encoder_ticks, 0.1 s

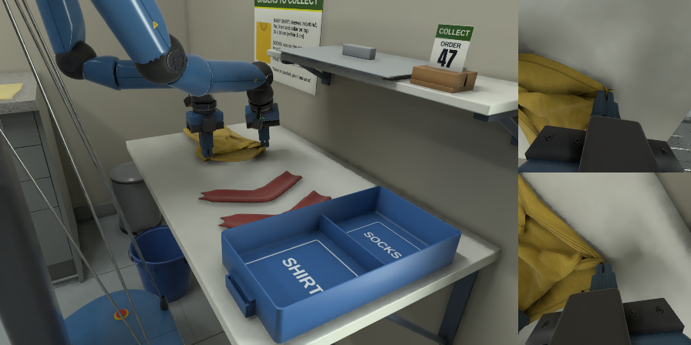R joints -24 23 59 8 -65 -42, 573 37 860, 23 23 -94, 89 -45 10, 2. L joints -27 -1 91 -1 -90 -65, 395 61 850, 1 1 -100, -100 2 -1, 3. Torso joints 806. Base. Camera 73 -860 1257, 43 79 -44, 88 -47 1
1771,2309,2723,2134,1314,1574,2,1746,2040,3087,2041,1018,1312,3,806,0,0,2048

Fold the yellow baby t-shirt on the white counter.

1773,2309,2721,2132,1311,1663,0,1742,2040,3087,2040,1011,1308,3,806,0,0,2048
